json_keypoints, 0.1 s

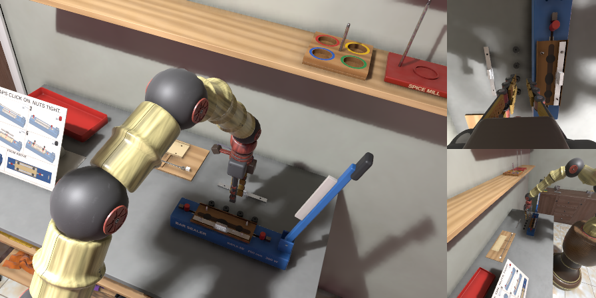R 678 -88 124, 1 0 -100, -100 -7 -1, 24. Base. Camera -121 -322 1081, 69 25 -68, 42 -90 9
{"arm": {"points": [677.1, -88.1, 244.3, 700.2, -86.7, 124.5, 656.1, -89.8, 124.1]}, "base": [0.0, 0.0, 0.000]}

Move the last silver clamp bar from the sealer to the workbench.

{"arm": {"points": [618.2, -91.7, 244.4, 640.0, -90.2, 124.4, 595.9, -93.3, 124.5]}, "base": [0.1, -0.1, 0.000]}
